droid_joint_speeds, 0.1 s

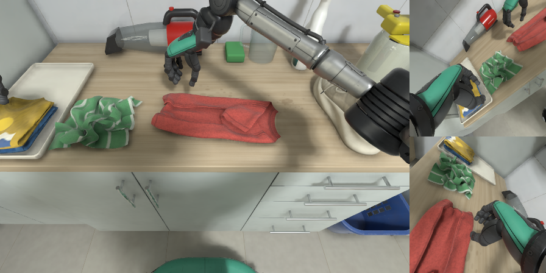R joints 80 15 -65 70 82 -69 -25, 576 57 959, 1 0 -100, 30 95 0, 30, tips 15 25 124, 21 69 125, 4 69 125, -12 70 122, -27 71 109. L joints 76 114 -55 134 96 -60 18, 371 363 1060, -1 0 -100, -99 15 1, 17, tips 15 -24 124, 15 -69 125, 6 -43 74, -10 -40 66, -21 -39 59. Torso joints 248. Base. Head 0 46. Camera 131 0 1293, 60 0 -80, 0 -100 0

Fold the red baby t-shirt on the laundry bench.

[0.00, -0.04, 0.00, -0.07, 0.02, 0.00, -0.07, 0.69, 0.000, 0.000, 0.000, 0.000, 0.000, 0.000, 0.000, 0.000, 0.000, 0.000, 0.000, 0.000, 0.000, 0.000, 0.000, -0.01, -0.08, -0.01, -0.03, 0.02, 0.01, -0.10, 0.83, 0.000, 0.000, 0.000, 0.000, 0.000, 0.000, 0.000, 0.000, 0.000, 0.000, 0.000, 0.000, 0.000, 0.000, 0.000, 0.000, 0.000, 0.000, 0.00, 0.00, 0.00]
